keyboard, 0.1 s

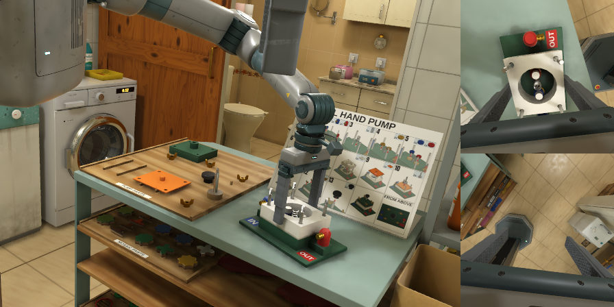R 44 34 395, 0 100 0, -5 0 -100, 128. L 213 462 966, 0 100 0, -77 0 -63, 109. Camera 530, 4 32 95, 99 -11 0

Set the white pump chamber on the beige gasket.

L> z11
